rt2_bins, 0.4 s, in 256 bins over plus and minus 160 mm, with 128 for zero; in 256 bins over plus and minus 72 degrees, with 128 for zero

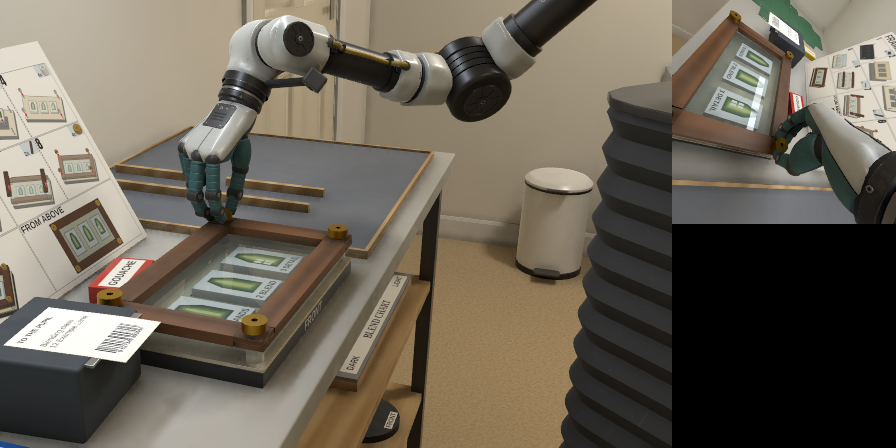R 533 -412 69, -1 0 -100, 92 39 -1, 16, tips 14 31 124, 25 62 125, 6 63 125, -9 40 62, -20 39 56. Base. Camera 988 506 434, -53 -77 -35, -83 56 3

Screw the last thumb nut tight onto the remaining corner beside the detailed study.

0 128 129 128 128 128 50 252 128 125 130 128 128 129 128 130 129 127 128 125 128 128 126 128 128 128
